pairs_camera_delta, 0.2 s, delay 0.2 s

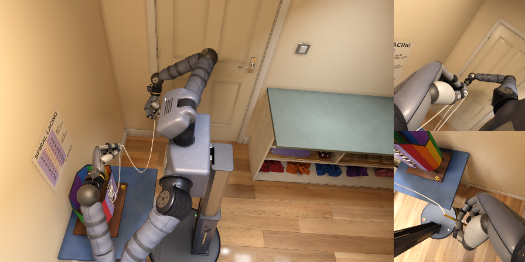R -228 -70 1630, 42 88 21, -87 33 36, 0, tips 18 37 106, 20 52 108, 7 44 67, -10 41 60, -22 40 54. L -306 62 1123, 66 -39 65, 66 71 -24, 0, tips 15 -40 125, 22 -49 125, 3 -48 125, -12 -47 122, -27 -49 110. Base. Camera 1600, 7 -61 -79

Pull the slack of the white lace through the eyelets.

R: position x=+0 y=+0 z=+0 grip=+1 thumb thumb_x=-1 thumb_y=+2 thumb_z=-1 index index_x=+0 index_y=-3 index_z=-2 middle middle_x=+0 middle_y=+0 middle_z=+0 ring ring_x=+0 ring_y=+0 ring_z=+0 little little_x=+0 little_y=+0 little_z=+0 | L: position x=+2 y=-4 z=-7 grip=+1 thumb thumb_x=+1 thumb_y=-16 thumb_z=-5 index index_x=-1 index_y=+8 index_z=-3 middle middle_x=+0 middle_y=+2 middle_z=-1 ring ring_x=+0 ring_y=+0 ring_z=+0 little little_x=+0 little_y=-1 little_z=+0 | base forward=+0 left=+0 turn_left=+0.0
